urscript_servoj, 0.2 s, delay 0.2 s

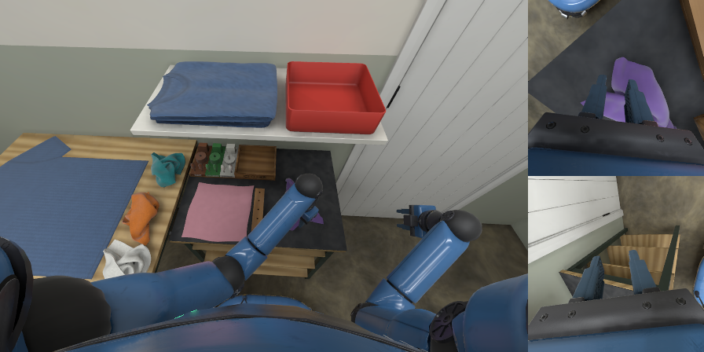R joints 45 3 117 20 -98 -128, 434 -460 111, 48 0 -88, -88 0 -48, 38. L joints -43 21 90 0 -111 -3, 430 -104 72, 0 0 -100, 72 70 0, 29. Torso joints 619. Head 3 54. Camera 103 3 794, 58 3 -81, 5 -100 0
servoj([0.7773, 0.0452, 2.0437, 0.3427, -1.7096, -2.2369]) # right
rq_move(151) # right
servoj([-0.7423, 0.3644, 1.5696, -0.0019, -1.9335, -0.0568]) # left
rq_move(175) # left
set_torso([0.619])
set_head([0.0511, 0.9500])

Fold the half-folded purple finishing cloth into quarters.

servoj([-0.7444, 0.3592, 1.5426, -0.0088, -1.9010, -0.0586]) # left
set_head([0.0534, 0.9492])
